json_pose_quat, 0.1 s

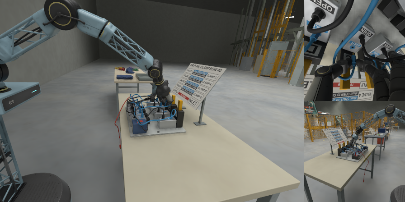R 999 14 994, 41 35 -84, -53 84 9, 6, tips 0 -17 175, 30 100 174, 0 12 177, -30 94 176. Base. Camera 681 -839 1309, 24 92 -32, 97 -23 5
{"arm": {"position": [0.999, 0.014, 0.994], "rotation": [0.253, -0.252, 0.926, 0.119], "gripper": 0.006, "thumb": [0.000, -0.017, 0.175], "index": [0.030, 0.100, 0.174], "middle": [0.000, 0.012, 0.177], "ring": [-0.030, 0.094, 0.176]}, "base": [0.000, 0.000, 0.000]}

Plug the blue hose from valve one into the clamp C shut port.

{"arm": {"position": [1.001, 0.014, 0.988], "rotation": [0.256, -0.252, 0.926, 0.117], "gripper": 0.000, "thumb": [0.000, 0.013, 0.158], "index": [0.030, 0.099, 0.175], "middle": [0.000, -0.034, 0.146], "ring": [-0.030, 0.095, 0.176]}}
